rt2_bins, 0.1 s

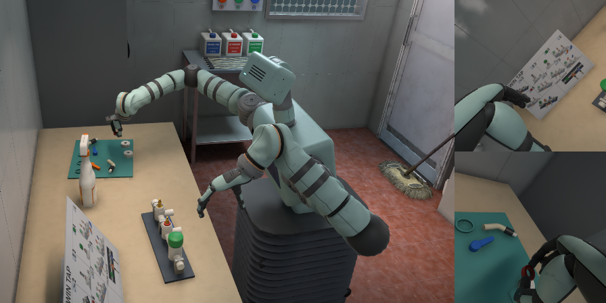R 592 -467 88, 0 0 -100, 28 -96 0, 8, tips 15 25 90, 15 53 91, 5 37 54. L 406 364 330, -1 0 -100, -100 0 1, 81, tips 13 10 103, 18 -89 104, 3 -90 105. Base. Camera 676 1163 973, -28 -82 -50, -96 27 8

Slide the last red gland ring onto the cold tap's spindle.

0 124 145 133 127 127 139 255 128 128 128 128 128 128 128 128 128 128 128 128 128 128 128 0 128 128 128 128 128 128 128 128 128 128 128 128
